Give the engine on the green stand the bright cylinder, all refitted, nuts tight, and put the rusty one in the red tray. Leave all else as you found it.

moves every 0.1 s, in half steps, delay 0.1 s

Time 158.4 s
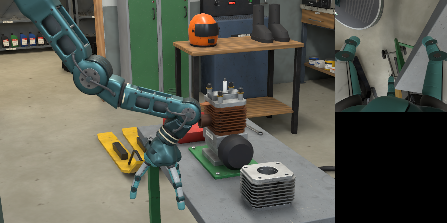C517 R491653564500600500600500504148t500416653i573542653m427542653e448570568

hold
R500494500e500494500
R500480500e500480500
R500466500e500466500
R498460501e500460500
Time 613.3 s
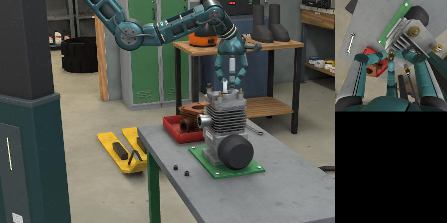C517 R547599651500600500412500453024t500480652i518510652m483510652e467556643

R502500499501396502500
R502500499500392500500t500502500i498499500m502499500
R502500499502392499500t500504500i496498500m504498500
R503498501502400499500t500504500i496497500
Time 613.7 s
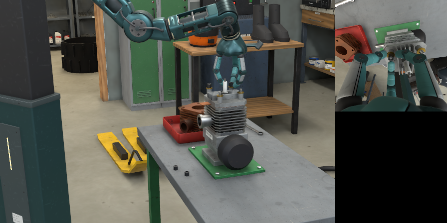C517 R547599651500600499470499405023t500481652i517510652m483510652e475549639

R500498500502436499500t500504500i496497500m504498500
R500498500500482500500t500504500i496497500m504498500
R499500498498532501500t500504500i495497500m504498500
R500498500500566500500t500504500i495497500m504498500
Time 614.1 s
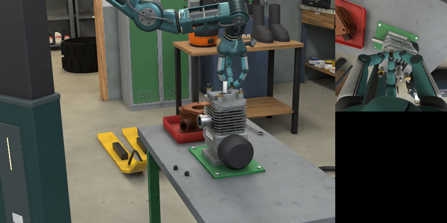C517 R548599651500600500504500400012t500486652i512507653m487507652e483541638

R500500500500580500500t500501500i499499500m501500500
R500500500500582500500t500515492i481489487m518489488
R498502501499582498500t500529480i465480468m534480470
R498500501499582498500t500537470i457475452m543475454
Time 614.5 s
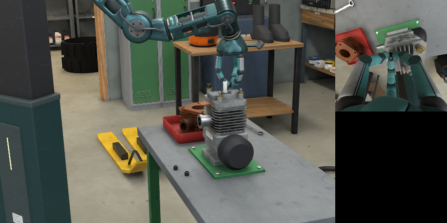C517 R548599651499600500447500415009t500487653i510506653m488507652e475550639

R498498501500582500500t500536471i459476454
R499498503500576500500t500528480i468481470m535480469
R498498504499546498500t500509495i487493492m514492492
Rt500498501i501500500m500500501
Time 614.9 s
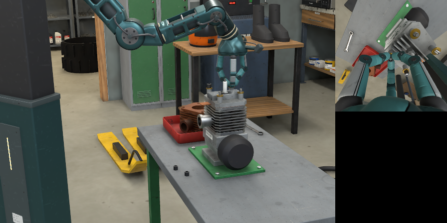C517 R548599651499600500410499457007t500488651i509505651m489507652e468556642

R499498503t500498501m499501500
R501498502500500500500t500498500i501501499m498501499
Rt500498500i501500499m498501499
Rt500494500i505503500m495503500
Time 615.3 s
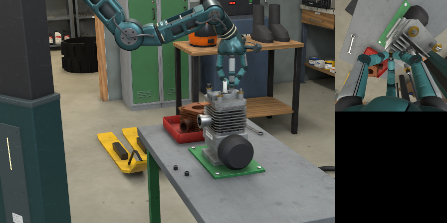C517 R548599651500600500409500460013t500485652i511507652m487508652e467556643

R498500501i507504500m495503500
hold
Rt500498500
hold
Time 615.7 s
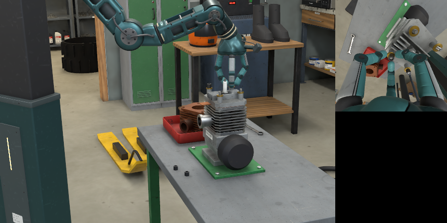C517 R548598652500600500409500459025t500480652i518510652m482510652e467556643

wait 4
R499502498
hold
hold
hold
